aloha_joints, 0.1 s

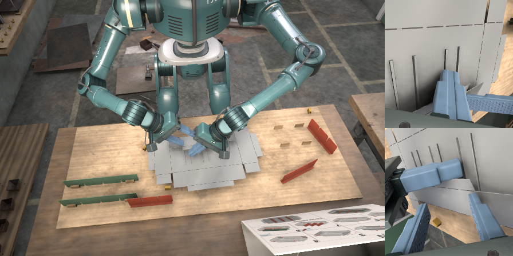R joints 39 34 -40 101 -97 77 -137, 450 -59 83, 1 71 -70, 2 -70 -71, 50. L joints 79 25 -99 85 -73 41 -140, 489 -43 50, 2 -65 -76, -16 -75 64, 0. Torso joints 366. Base. Camera 979 -67 833, -60 3 -80, 9 100 -2
[1.382, 0.429, -1.730, 1.487, -1.282, 0.714, -2.445, 0.00, 0.673, 0.586, -0.701, 1.771, -1.689, 1.339, -2.388, 0.45, 0.366, 0.000, 0.000, 0.000]

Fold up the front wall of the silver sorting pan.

[1.361, 0.410, -1.767, 1.463, -1.307, 0.718, -2.440, 0.00, 0.703, 0.625, -0.677, 1.828, -1.645, 1.389, -2.326, 0.46, 0.364, 0.000, 0.000, 0.000]
